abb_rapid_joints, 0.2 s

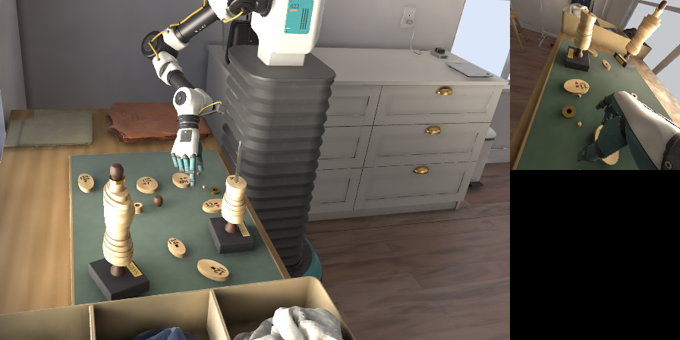R joints -36 43 120 8 -45 65, 316 -365 50, 10 22 -97, 90 -44 0, 59, tips 15 -4 125, 15 96 126, 6 44 74, -10 40 66, -21 39 60. Torso joints 382. Base. Camera 1643 -705 822, -82 32 -47, 31 95 11
MoveAbsJ [-35.8,43.4,120.3,8.2,-44.8,64.9], vmax, fine, tool0;
g_MoveTo 58.7;
Set_thumb [15.3,-3.7,124.8];
Set_index [14.6,96.5,125.6];
Set_middle [6.2,43.5,73.9];
Set_ring [-9.8,40.1,65.8];
Set_little [-21.5,39.2,59.7];
Set_torso [381.8];
Set_base [0.0,0.0,0.0];

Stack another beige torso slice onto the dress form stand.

MoveAbsJ [-37.9,39.0,121.5,-3.5,-49.4,83.5], vmax, fine, tool0;
g_MoveTo 58.9;
Set_thumb [14.6,-4.1,124.6];
Set_index [14.6,96.3,125.6];
Set_middle [6.2,43.6,73.8];
Set_ring [-9.8,40.1,65.9];
Set_little [-21.0,39.1,59.1];
Set_base [0.1,0.0,0.0];
